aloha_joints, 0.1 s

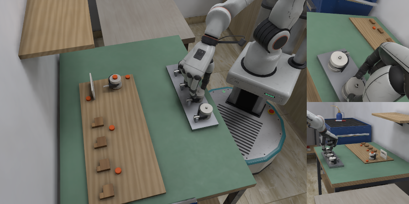R joints 35 -17 141 33 35 -65, 440 -146 68, 1 10 -99, 99 -16 0, 24, tips 20 36 176, 22 98 178, 9 64 89, -15 61 79, -31 59 72. Torso joints 384. Base. Camera 1125 85 827, -53 -36 -77, -55 84 -1
[0.619, -0.291, 2.461, 0.575, 0.615, -1.138, 0.17, 0.020, 0.036, 0.176, 0.022, 0.098, 0.178, 0.009, 0.064, 0.089, -0.015, 0.061, 0.079, -0.031, 0.059, 0.072, 0.384, 0.000, 0.000, 0.000]

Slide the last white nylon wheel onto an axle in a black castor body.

[0.617, -0.288, 2.460, 0.574, 0.612, -1.136, 0.17, 0.020, 0.035, 0.176, 0.022, 0.099, 0.177, 0.009, 0.064, 0.088, -0.014, 0.061, 0.079, -0.031, 0.059, 0.072, 0.384, 0.000, 0.000, 0.000]
